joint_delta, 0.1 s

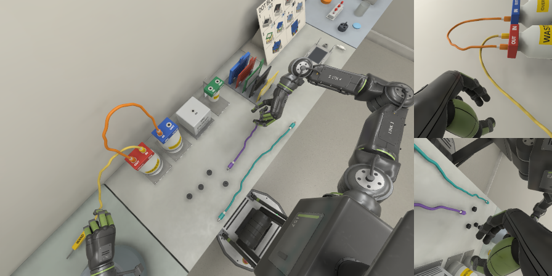R joints 67 85 -65 106 -44 76 30, 396 -297 1000, 58 52 -63, -78 59 -23, 27, tips 15 25 124, 24 68 125, 6 68 125, -10 40 66, -22 39 59. L joints 37 80 -48 103 26 11 4, 568 349 1019, 90 1 -43, -25 83 -51, 27, tips 15 -26 124, 24 -68 126, 6 -68 126, -10 -40 66, -21 -39 59. Torso joints 400. Base. Camera 316 78 1670, 24 -25 -94, -76 -65 -2

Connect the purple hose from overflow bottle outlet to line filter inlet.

R501500500500500501501499t500500500i500500500m500500500r500500499l500500500 L665531323534263576677500t500501500i501500500r500500499l500500500 B500500500
